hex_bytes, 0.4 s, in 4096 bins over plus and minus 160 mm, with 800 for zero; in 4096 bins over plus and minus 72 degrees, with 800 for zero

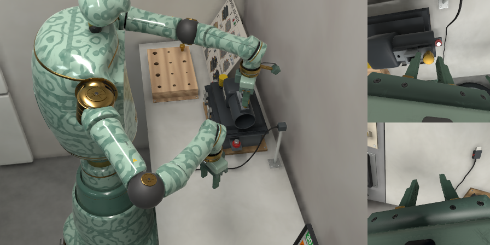R 75 1216 928, 1 100 -1, -61 1 79, 46. L 208 1122 1204, -1 100 -1, -23 -1 -97, 33. Base. Camera 1397, -1 72 70, 100 1 0

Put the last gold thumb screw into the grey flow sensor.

8008008008008008009477C17A56C97FF8007EBB2B800800800
